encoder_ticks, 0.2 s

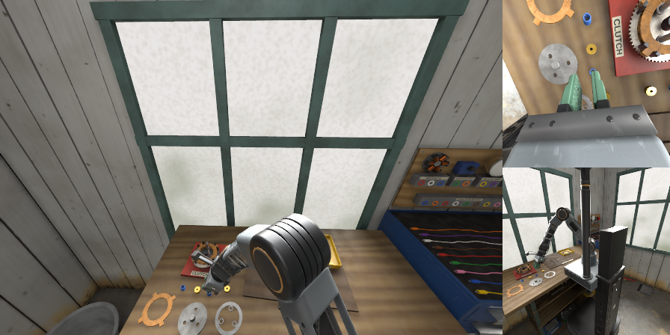R joints -38 30 118 67 23 73, 383 341 100, 6 50 -86, 100 -10 1, 20. Torso joints 574. Base. Camera 31 170 771, 89 3 -46, 4 -100 0
1612,2395,3386,2810,2310,2875,20,574,0,0,2048

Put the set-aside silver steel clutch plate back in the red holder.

1600,2351,3518,3023,2285,2655,20,574,0,0,2048
